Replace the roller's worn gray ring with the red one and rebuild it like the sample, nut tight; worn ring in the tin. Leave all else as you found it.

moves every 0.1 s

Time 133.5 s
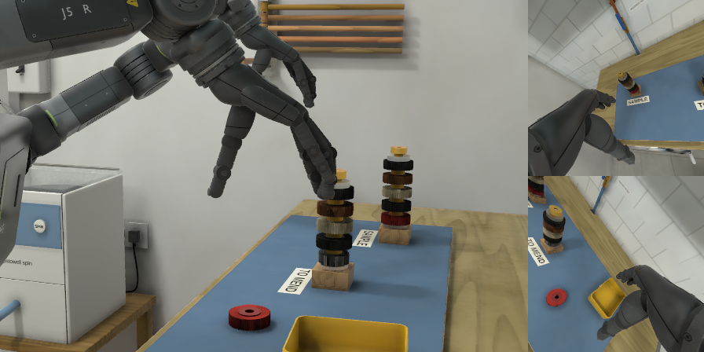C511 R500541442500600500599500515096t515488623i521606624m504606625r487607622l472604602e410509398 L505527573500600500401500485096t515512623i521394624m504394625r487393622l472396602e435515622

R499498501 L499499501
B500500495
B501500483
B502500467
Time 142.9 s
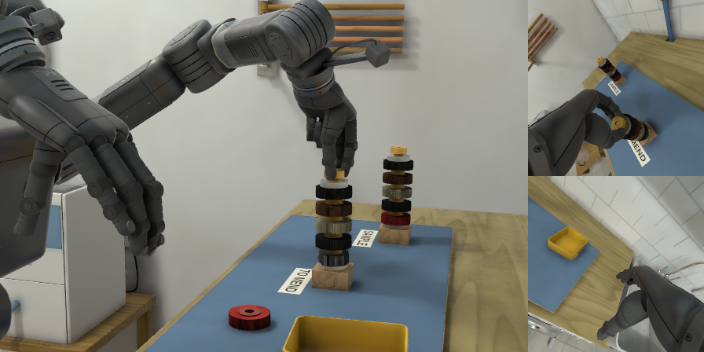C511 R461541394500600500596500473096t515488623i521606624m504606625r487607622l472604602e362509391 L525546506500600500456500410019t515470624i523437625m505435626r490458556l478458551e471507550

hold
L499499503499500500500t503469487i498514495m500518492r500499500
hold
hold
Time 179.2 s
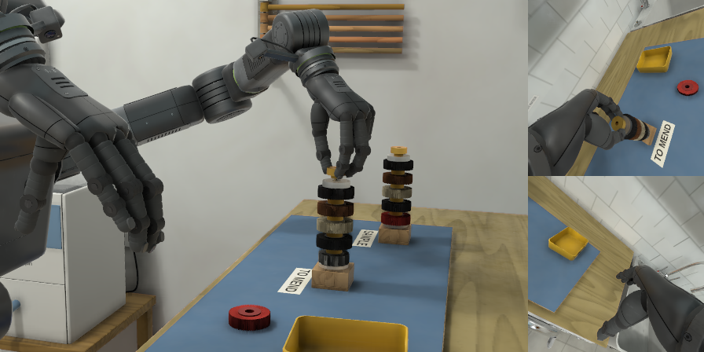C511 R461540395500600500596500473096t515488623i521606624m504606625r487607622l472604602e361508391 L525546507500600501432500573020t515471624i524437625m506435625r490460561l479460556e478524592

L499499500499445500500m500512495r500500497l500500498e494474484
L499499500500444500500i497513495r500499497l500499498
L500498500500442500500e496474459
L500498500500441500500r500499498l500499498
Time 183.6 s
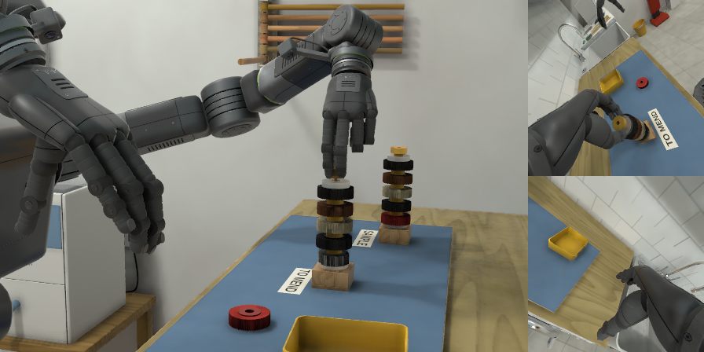C511 R461541395500600500596500473096t515488623i521606624m504606625r487607622l472604602e362509391 L525546507500600501515499599023t515473625i524435626m506434625r490460566l478461559e483530578

L499499501500478500500t503472489i498515495m499512495r500500497l501499497
L499499502500464499500t504477492i498513496m499510496r500500497e493493528
L499499502500452499500t504483495i498511497m500507498r500500497l501499497
L498498502499449500500t504482494i498512496m500508497r500500497
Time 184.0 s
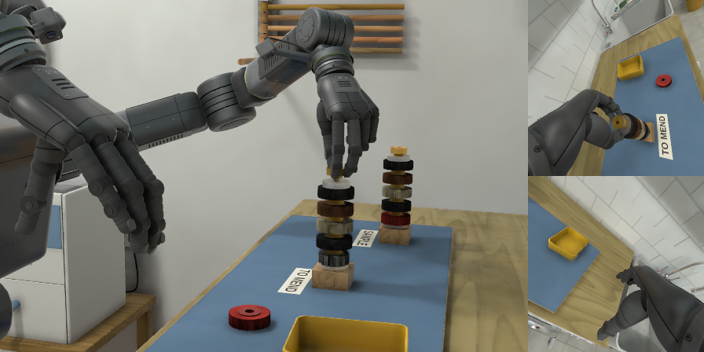C511 R461541395500600500596500473096t515488623i521606624m504606625r487607622l472604602e362509391 L526546507500600501465499594020t514471624i524435626m506435624r490460562l479460556e480528589

L499499501499448500500r500500497l500500498e490479509
L499499500499448500500t504478492i498513495m500509496r500500497l500500498
L499499500499446500500t504475491i498514495m500510496l500500498
L499499500500444500500t504474490i497515495r500499498l500499498e495473472
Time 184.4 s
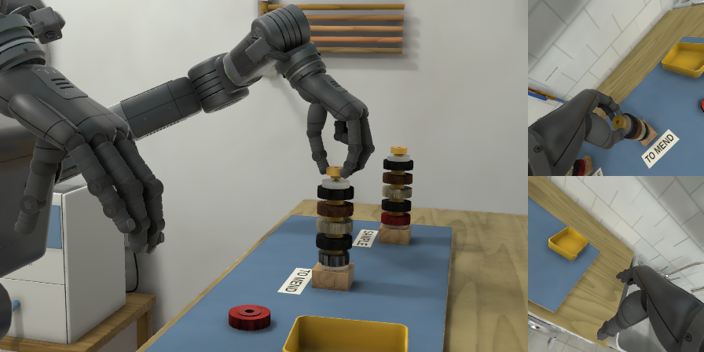C511 R461541395500600500596500473096t515488623i521606624m504606625r487607622l472604602e362509391 L525546507500600500409500541020t515471624i524435625m506436624r491460559l479460553e476518589

L500498500500442500500t504477492i498514496m500509497
L500498500500441500500t504475491i497515495m499510496r499499498l500499499
L500497500500441500500r499499499l500499499e494481443
L500496500500440500500e489482438
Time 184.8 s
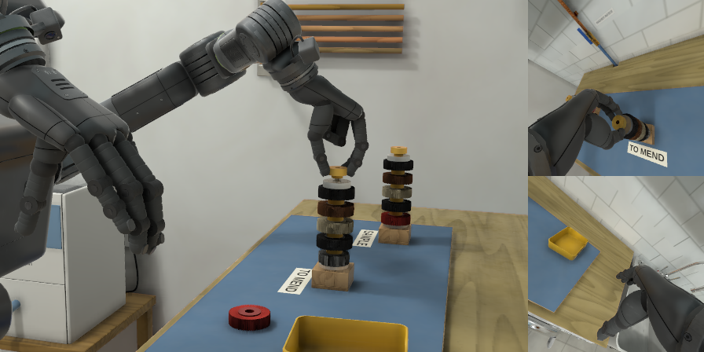C511 R461541395500600500596500473096t515488623i521606624m504606625r487607622l472604602e362509391 L526546506500600500410500456020t514471624i524435625m505436624r490459557l478459551e474509569

L499496501500440500500r500498499e485487434
L498495501500452500500e486494443
L498495501500476499500
hold
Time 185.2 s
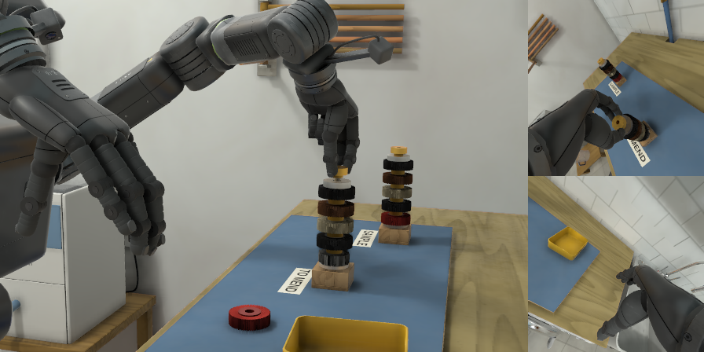C511 R462541394500600500596500473096t515488623i521606624m504606625r487607622l472604602e362509391 L526545506500600500456501410020t514471624i523435625m505436625r490457556l478458551e470506548

hold
hold
hold
hold
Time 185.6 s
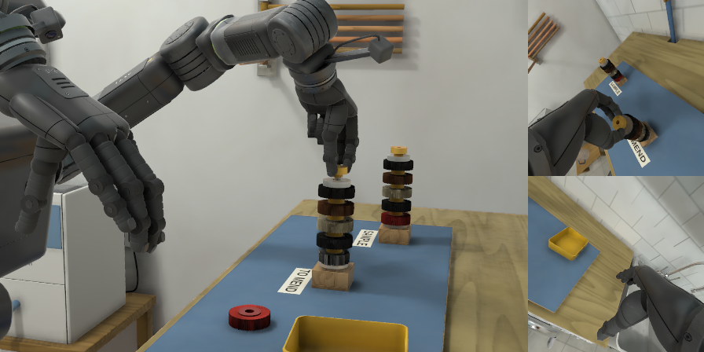C511 R461541395500600500596500473096t515488623i521606624m504606625r487607622l472604602e361509391 L526545506501600500457500410020t514471624i523435625m505436624r490457556l478458551e470505548

hold
L499499502500504500500t503485496i499509498m500506498
L499501502500508500500t500499500i500501500m500501500
L499500502500515500500t500501500i500499500m500499500
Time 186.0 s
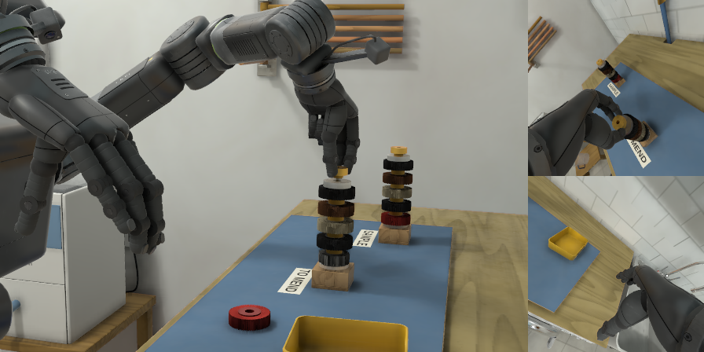C511 R461541395500600500596500473096t515488623i521606624m504606625r487607622l472604602e361509391 L526546506500600500451500413022t515471624i524434626m505435625r490457556l478458551e470505550

L499499501500524500500t499501500i500499500m500498500
L499500501500538501500t499501500i500498500m500497500e500493538
L499500502500551501500t499502500i500498500m500497500
L499499502500557500500t500505500i500496500m500495500r500501502l500501501e502503557
